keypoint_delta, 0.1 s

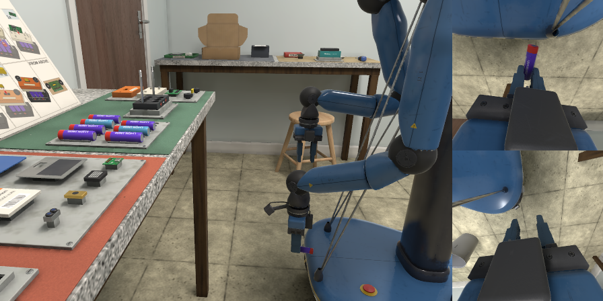R 292 453 1151, 0 100 -3, -100 0 6, 36. L 224 655 902, 4 100 1, -26 1 -96, 17. Base. Camera 1001, 0 35 94, 100 0 0

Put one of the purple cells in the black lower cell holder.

R478498488501500498500500495 L484473488503501521478497514 B500500500
